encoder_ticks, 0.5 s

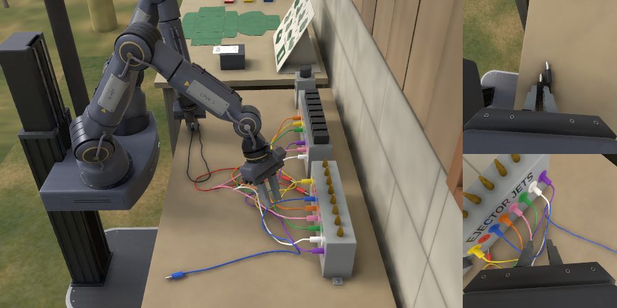R joints -19 35 -36 92 -18 37 44, 553 -339 921, 27 -24 -93, -67 -74 -1, 27. L joints -34 37 -14 136 -52 37 164, 283 184 817, -2 34 -94, 100 5 0, 12. Torso joints 481. Base. Camera 509 -1261 1741, -5 81 -59, 100 3 -4
1833,2446,1641,3100,1845,2468,2551,27,1665,2471,1886,3596,1461,2464,3913,12,481,0,0,2048

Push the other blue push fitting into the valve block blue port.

1749,2471,1478,3146,1885,2532,2868,27,1665,2472,1886,3597,1460,2463,3915,0,481,0,0,2048
